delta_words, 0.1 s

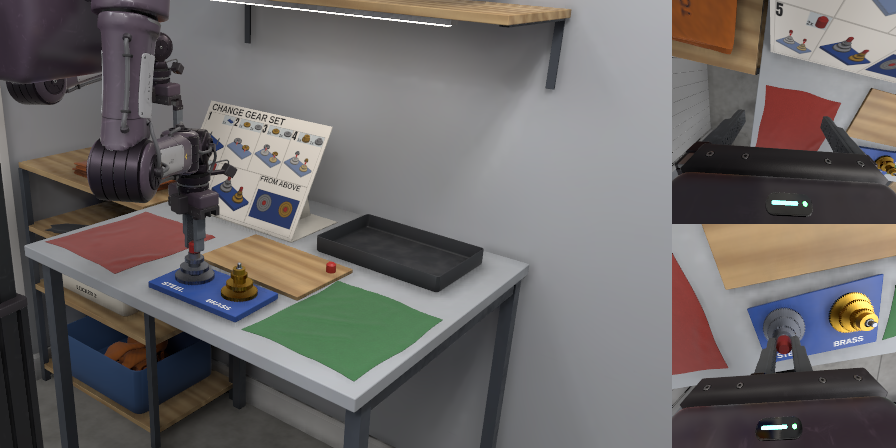R -266 582 1379, 0 100 0, 73 0 -69, 21. L -422 444 1767, 0 100 0, 88 0 -48, 110. Base. Camera 674, 2 36 93, 100 -5 0

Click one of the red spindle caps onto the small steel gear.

R right 1 up 2 tipaway 0 close 11 L away 1 tipaway 0 B500500500
